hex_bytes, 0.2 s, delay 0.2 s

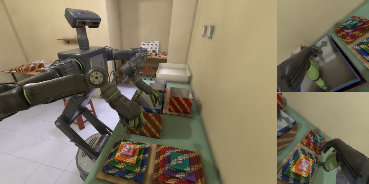R -28 344 366, 0 100 0, 97 1 -25, 38, tips 15 20 124, 24 74 126, 6 73 125, -10 40 66, -22 39 60. L 41 406 616, -3 100 1, -97 -3 23, 96, tips 4 20 118, 21 -106 124, 3 -134 117, -13 -107 122, -28 -104 102. Base. Camera 581, 0 47 88, 100 0 0

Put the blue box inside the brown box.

8008008008008008009B58008008008008008008008008008008008008008008007FD800888800800800000800800800800800800800800800800800800800800800800800800
